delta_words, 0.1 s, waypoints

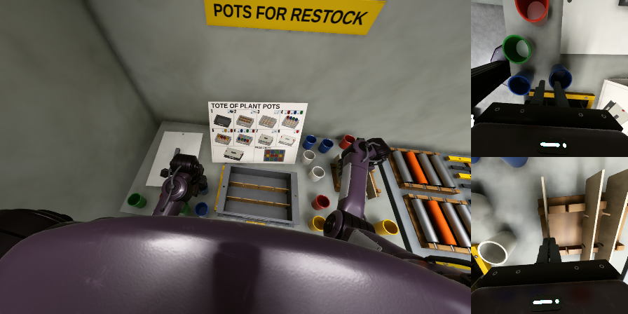R 491 698 315, 0 100 0, 99 0 -14, 2. L -152 655 232, 0 100 0, 14 0 99, 18. Base. Camera 753, 0 86 50, 100 0 0

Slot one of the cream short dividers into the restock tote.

R up 20 ccw 1 close 2 L left 1 ccw 1 B500500500
